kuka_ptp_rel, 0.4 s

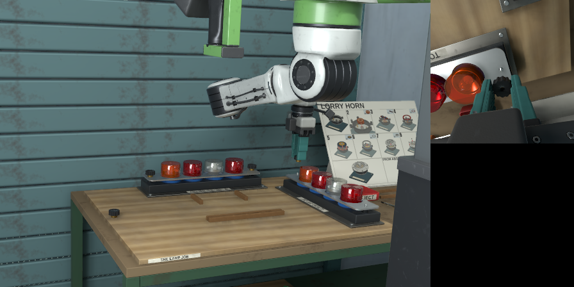R joints -14 74 80 81 -72 -97 -149, 802 -260 121, 0 0 -100, 99 -10 0, 26. Torso joints 483. Base. Camera -745 737 511, 89 -41 -20, -41 -91 5

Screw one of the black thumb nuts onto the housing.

PTP_REL {A1 -0.27, A2 -0.23, A3 0.02, A4 0.28, A5 0.18, A6 0.04, A7 -0.73}
GRIP(14.6)
